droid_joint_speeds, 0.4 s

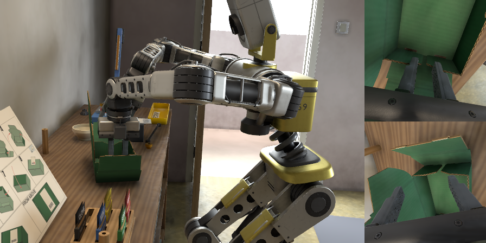R joints 102 38 -97 112 -105 76 -17, 479 -103 837, 43 7 -90, -90 -7 -44, 73. L joints 102 28 -108 92 -79 76 -24, 470 97 775, 1 -4 -100, -100 -8 -1, 24. Torso joints 232. Base. Camera 503 1254 1203, -18 -95 -26, -98 17 5

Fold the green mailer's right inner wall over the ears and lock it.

[-0.03, 0.16, 0.07, -0.10, 0.29, -0.16, -1.07, 0.62, 0.00, 0.00, 0.00, 0.00, 0.00, 0.00, 0.00, 0.76, 0.000, 0.000, 0.000, 0.000]
